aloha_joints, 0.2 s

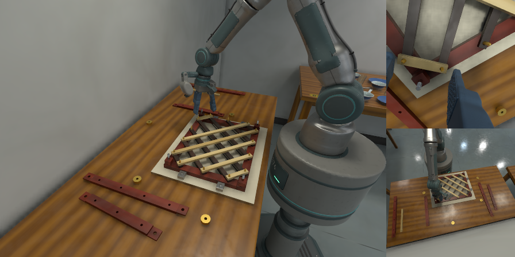R joints 34 30 113 14 33 22, 475 -267 89, 14 6 -99, 92 37 15, 76. Torso joints 202. Base. Camera 522 604 576, -3 -83 -56, -100 2 2
[0.602, 0.520, 1.974, 0.240, 0.569, 0.390, 0.85, 0.202, 0.000, 0.000, 0.000]

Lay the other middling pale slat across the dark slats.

[0.624, 0.513, 1.956, 0.224, 0.586, 0.472, 0.40, 0.202, 0.000, 0.000, 0.000]
